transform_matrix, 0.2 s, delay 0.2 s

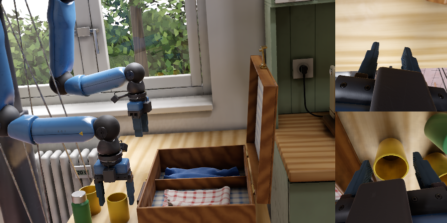R 385 -186 67, 0 0 -100, -98 -21 0, 78. L 317 205 139, 1 0 -100, -3 -100 0, 44. Base. Camera 943 -1198 659, -33 90 -28, 94 32 -10
right matrix: 0.213 -0.977 -0.002 0.385 -0.977 -0.213 0.000 -0.186 0.000 0.002 -1.000 0.067; gripper: 0.078
left matrix: 0.999 -0.032 0.006 0.317 -0.032 -0.999 -0.001 0.205 0.006 0.001 -1.000 0.139; gripper: 0.044
base: 0.000 0.000 0.000

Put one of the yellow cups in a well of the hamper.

right matrix: 0.213 -0.977 0.001 0.386 -0.977 -0.213 0.000 -0.186 0.000 -0.001 -1.000 0.059; gripper: 0.073
